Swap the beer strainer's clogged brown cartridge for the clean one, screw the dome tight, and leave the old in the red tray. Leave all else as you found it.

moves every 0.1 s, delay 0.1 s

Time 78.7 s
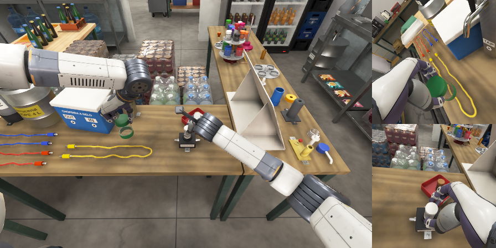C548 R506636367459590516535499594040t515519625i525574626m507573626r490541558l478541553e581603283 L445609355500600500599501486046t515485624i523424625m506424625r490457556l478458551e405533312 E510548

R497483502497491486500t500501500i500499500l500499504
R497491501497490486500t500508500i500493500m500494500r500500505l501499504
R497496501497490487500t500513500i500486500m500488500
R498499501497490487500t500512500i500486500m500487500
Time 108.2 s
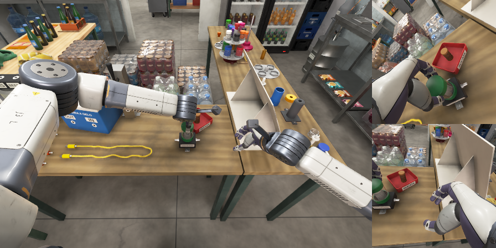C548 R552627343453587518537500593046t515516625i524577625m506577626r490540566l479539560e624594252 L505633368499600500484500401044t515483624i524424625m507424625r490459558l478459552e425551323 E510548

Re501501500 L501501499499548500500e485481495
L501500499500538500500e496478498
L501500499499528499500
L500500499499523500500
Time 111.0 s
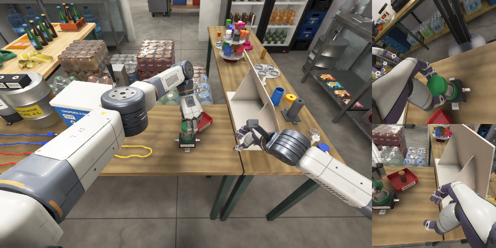C548 R552626343453587518537500593046t515516625i524577625m506577626r490540566l479539560e624594252 L505632368500600500465500594043t520483624i523424625m505426625r490457555l478458551e468567321 E510548

Lt500501500i499500500m499500500
L498500500500499501500t500502500i499497500m500498500
L498500500500498501500t500503500i499495500m500496500
L498500501500491501500t499510499i500489500m501489500r500502502l501501502
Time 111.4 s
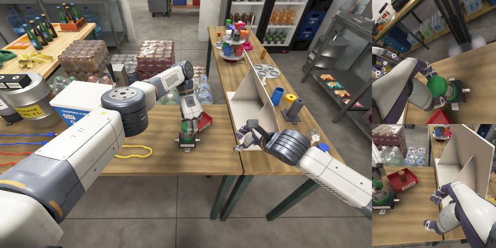C548 R552626343453587518537500593046t515516625i524577625m506577626r490540566l479539560e624594253 L505632368500600500463500593050t520487625i523421625m505424625r490457555l478458551e468567322 E510548

L498501501500482500500t497509499i501492500m501488500r500501504l500501503
L498500501501471500500t496504500i501497500m501494500r500502507l501502506e443502507
L499500500501462500500t497499500l500500504
L499499499500457500500t498497501m501502500l500500502e434501497
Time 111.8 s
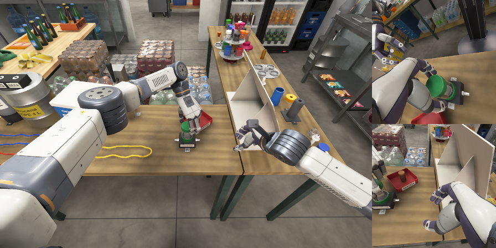C548 R552626343453587518537500593046t515516625i524577625m506577626r490540566l479539560e625594252 L505633368499600500432499574064t516494624i524415625m506414625r490460562l478460556e448568324 E510548

L500499499500455499500r500500504l501501504
L501499500500459499500t499494500i500505500m500505500
L501500500501466499500t499496500m500505500e463497493
L500500500501478499500t499496500i500505500m500505500l500500501
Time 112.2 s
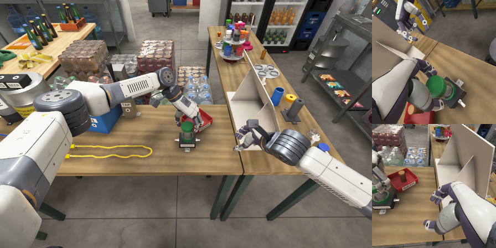C548 R552626343453587518537500593046t515516625i524577625m506577626r490540566l479539560e625594253 L505633368499600500403499526055t515489624i524418626m506418625r490460566l479461559e428568321 E510548

L500500500500490499500t500496500i500505500m500505500
L500500500500500500500t500496500i500505500m500505500
L500500500500506500500t500496500i500505500m500505500
L500500501500511500500t500499500i500501500m500501500
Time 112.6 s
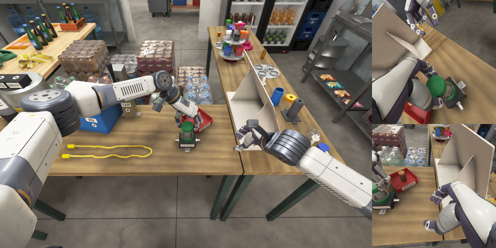C548 R552626343453587518537500593046t515516625i524577625m506577626r490540566l479539560e624594253 L505632368499600500402499519049t515486625i524423626m506422626r490460566l479461560e425568320 E510548

L500501500500515500500t501481497i499509499m500509498r500500499l500500498
L499501500500517500500t502464490i498518496m500517494r500500497
L499500500500517500500t503454484i498524494m499522492l501500497
L500500500500515500500t502456484r500500497
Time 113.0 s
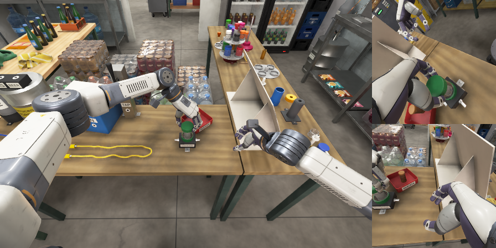C548 R552626343453587518537500593046t515516625i524577625m506577626r490540566l479539560e624594252 L505632368500600500409500541044t519483624i523423626m505424625r490460563l479461558e432569322 E510548

L500500499500513500500t500455483i498527493m500523492r500500497l501499497
L500500498500509500500t497455483
Lr500500497l500500498
Lt494455482r500500497l500500498
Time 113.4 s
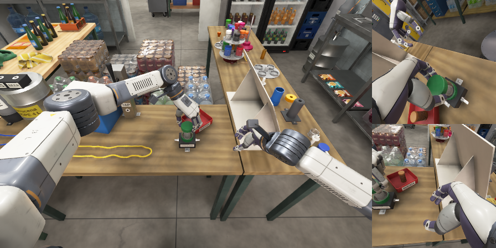C548 R552626343453587518537500593046t515516625i524577625m506577626r490540566l479539560e624594252 L505632368500600500414500551043t523483624i522424626m504426625r491460561l479460555e436569322 E510548

hold
Lt492455482r499499498l500499498
L499500498499503500500
L499500498499508500500
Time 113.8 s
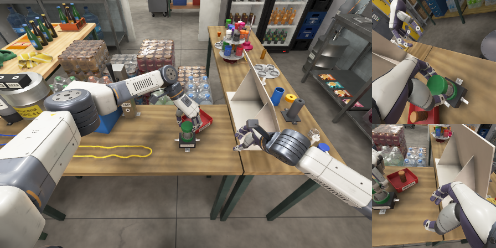C548 R552626343453587518537500593046t515516625i524577625m506577626r490540566l479539560e624594252 L505632368500600500414500552043t522482624i522423626m504426625r490459558l479460552e436569322 E510548

L499501498500512500500t490455482m502521492r500499499l500499499
L499501498500514500500
L499500498500515501500t487455482r500499499l500499499e520496503
L499501498500515501500
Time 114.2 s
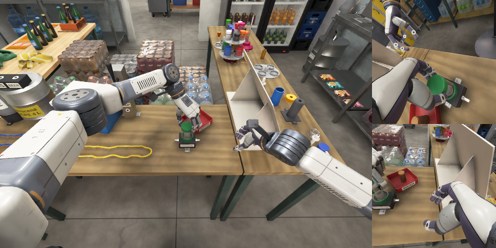C548 R552626343453587518537500593046t515516625i524577625m506577626r490540566l479539560e624594252 L505632368500600500423500563042t525482624i521423626m503427625r490458557l478459551e442569323 E510548

L498501498500514500500
L498501497500511500500
hold
hold
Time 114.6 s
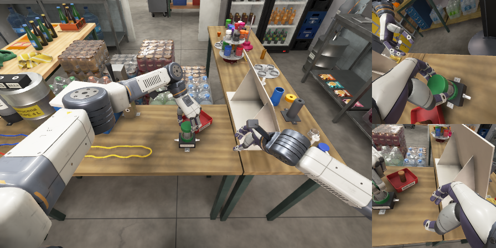C548 R551627343453587518537501593046t515516625i524577625m506577626r490540566l479539560e624594252 L505632368500600500429500570041t527482624i521423626m503428625r490458556l478458551e446568323 E510548

L497501497500503501500t491465489i501520495m503514495r500499499
L497501497500502501500t495490499i501506499m501504499r500499500
L497501497500500500500t500501500i500499500m500499500r500501500
L497501497499498500500t499503500i499497500m500497500r500501500
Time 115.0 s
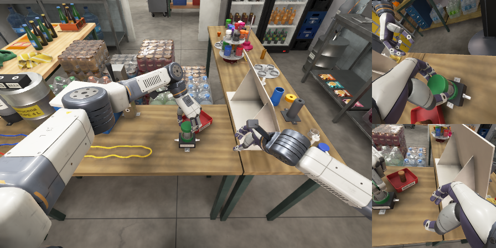C548 R551627343453587518537501593046t515516625i524577625m506577626r490540566l479539560e624594252 L505632368500600500428500569044t528483624i521422625m503427625r490458556l478458551e444568323 E510548

L497501498500495500500t499506500i499494500m500495500r500501501
L499500500500494500500t494518500i501481500m501482500r500501502l500500503
L500496500500494500500t491524500i502477500m502470499r500501506l500501504
L500490500500494500500t491517499i502485499m503476499r500501505l501502506
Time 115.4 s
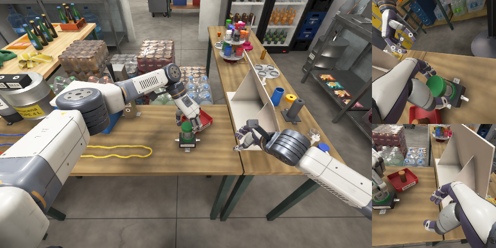C548 R552626343453587518537500593046t515516625i524577625m506577626r490540566l479539560e625594252 L505632368500600500423500563079t523500625i522404626m504408626r490459559l478459553e441569323 E510548

L499481500500492500500t493507499i502496499m502491499l500501503e484489501
L497475499500489500500t496500500i501502500m501502500r500500502e478486500
L492472496500486500500m501503501r500500502l500500502e467484497
L486472493500484500500r500500502
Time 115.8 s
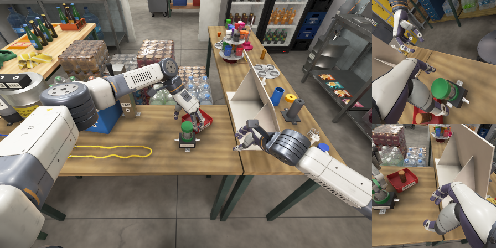C548 R552626343453587518537500593046t515516625i524577625m506577626r490540566l479539560e624594253 L504623367500600500414500551090t516507624i523404627m506400625r490460563l478460557e432564323 E510548

L481474490500483500500t499499500i501496498r500500502
L478476489500483500500i501496498r500500502
L477477489500484500500
L479478489500485500500l501501501
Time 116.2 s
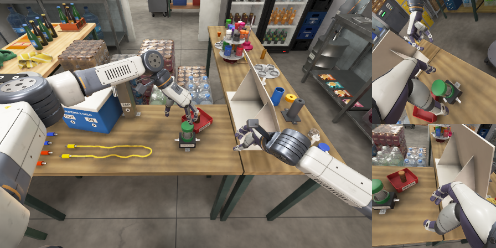C548 R552626343453587518537500593046t515516625i524577625m506577626r490540566l479539560e625594253 L496614363499600500405499532089t515506624i523404627m506400625r490460565l478460559e418559320 E510548

L485483491500489499500i500496498
L490489495500493500500i500496498
L495496498499496500500i500496498
hold
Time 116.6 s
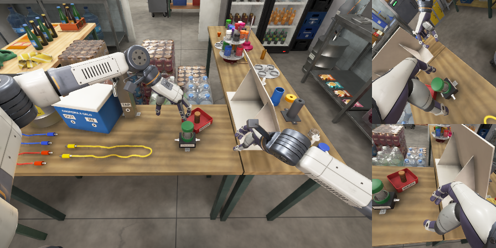C548 R552626343453587518537500593046t515516625i524577625m506577626r490540566l479539560e625594253 L490607360499600500402499517089t515506624i523404627m506400625r490460566l479461559e406555315 E510548

L500500500
hold
hold
hold
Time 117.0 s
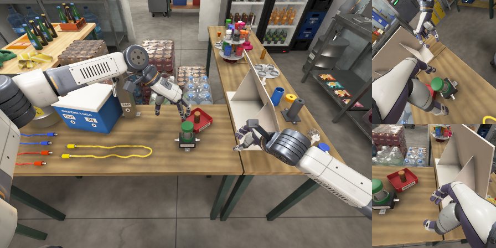C548 R552626343453587518537500593046t515516625i524577625m506577626r490540566l479539560e625594253 L490607360500600500401500517089t515506624i523404627m506400625r490460566l479461559e406555314 E510548

hold
hold
hold
hold
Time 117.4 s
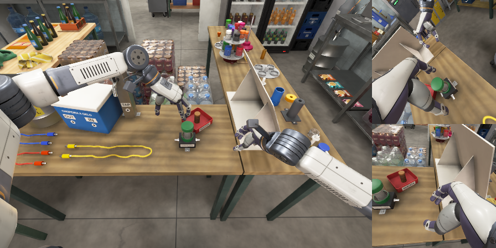C548 R552626343453587518537500593046t515516625i524577625m506577626r490540566l479539560e624594253 L490607360500600500401500517089t515506624i523404627m506400625r490460566l479461559e406555314 E510548

done
